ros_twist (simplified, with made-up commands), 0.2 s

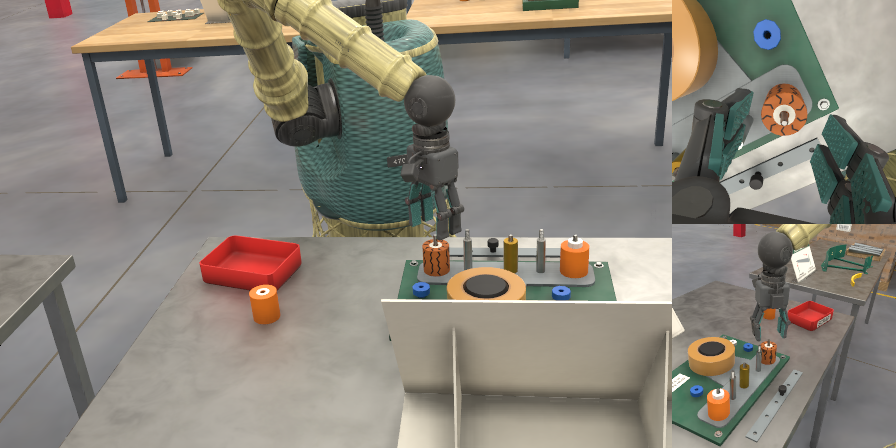R 702 -71 110, 0 0 -100, -92 -38 0, 65. Camera 1928 -448 754, -89 14 -44, 20 97 -10

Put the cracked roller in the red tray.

twist: {linear: {x: -0.005, y: 0.001, z: -0.094}, angular: {x: 0.00, y: 0.00, z: 0.00}}
gripper: {position: 0.065}
